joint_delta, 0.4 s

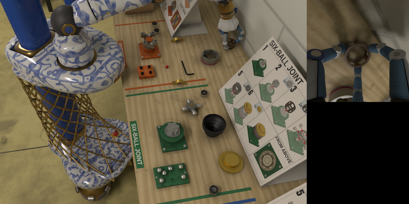R joints -47 73 8 39 -15 53 85, 538 530 22, 24 14 -96, 86 -50 14, 53, tips 0 -35 146, 29 17 146, -30 17 146. Torso joints 589. Base. Camera 751 -594 867, -32 56 -77, 87 49 0

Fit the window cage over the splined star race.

R501490500513500497501483t500512497i485491495m516491495 B500500500
